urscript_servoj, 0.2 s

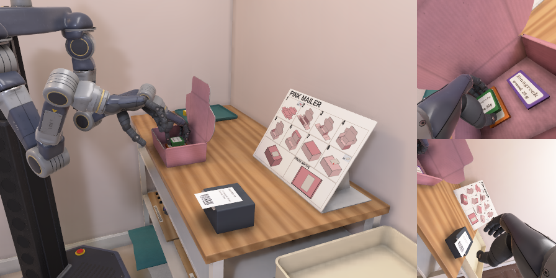R joints 7 32 15 109 39 -91 -64, 551 -217 1107, 57 0 -82, 53 76 37, 47, tips 15 16 124, 21 78 126, 4 78 126, -13 78 122, -28 81 109. L joints 27 0 -26 110 -20 -79 33, 441 267 883, 0 0 -100, -82 -57 0, 50, tips 14 -13 124, 21 -78 125, 4 -78 125, -12 -78 122, -27 -75 109. Torso joints 650. Base. Camera 895 -950 1419, -23 90 -38, 97 25 0
servoj([0.1233, 0.5501, 0.2593, 1.8944, 0.6857, -1.5871, -1.1125]) # right
rq_move(131) # right
set_thumb([0.015, 0.016, 0.124]) # right
set_index([0.021, 0.078, 0.126]) # right
set_middle([0.004, 0.078, 0.126]) # right
set_ring([-0.013, 0.078, 0.122]) # right
set_little([-0.028, 0.081, 0.109]) # right
servoj([0.4643, 0.0081, -0.4526, 1.9128, -0.3528, -1.3763, 0.5727]) # left
rq_move(123) # left
set_thumb([0.014, -0.013, 0.124]) # left
set_index([0.021, -0.078, 0.125]) # left
set_middle([0.004, -0.078, 0.125]) # left
set_ring([-0.012, -0.078, 0.122]) # left
set_little([-0.027, -0.075, 0.109]) # left
set_torso([0.650])
set_base([0.000, 0.000, 0.0000])

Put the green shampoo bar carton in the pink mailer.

set_little([-0.028, 0.080, 0.109]) # right
servoj([0.4636, 0.0087, -0.4533, 1.9136, -0.3533, -1.3780, 0.5731]) # left
rq_move(162) # left
set_thumb([0.014, -0.025, 0.123]) # left
set_index([0.021, -0.072, 0.125]) # left
set_middle([0.004, -0.076, 0.125]) # left
set_ring([-0.012, -0.076, 0.122]) # left
set_base([0.000, 0.000, -0.0002])
